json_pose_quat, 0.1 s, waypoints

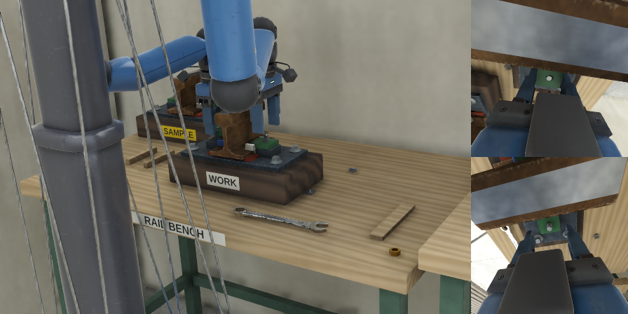R 403 -73 163, 0 0 -100, 100 0 0, 62. L 403 80 139, 0 1 -100, -100 0 0, 48. Base. Camera -894 -942 631, 76 57 -33, 58 -81 -8
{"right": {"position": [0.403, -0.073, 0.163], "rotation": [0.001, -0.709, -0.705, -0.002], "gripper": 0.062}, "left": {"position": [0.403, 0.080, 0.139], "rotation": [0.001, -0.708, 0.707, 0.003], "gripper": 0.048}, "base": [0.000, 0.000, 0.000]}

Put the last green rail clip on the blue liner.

{"right": {"rotation": [0.001, -0.706, -0.709, -0.002]}, "left": {"position": [0.403, 0.080, 0.126], "rotation": [0.001, -0.708, 0.707, 0.002], "gripper": 0.038}, "base": [0.000, 0.001, 0.000]}
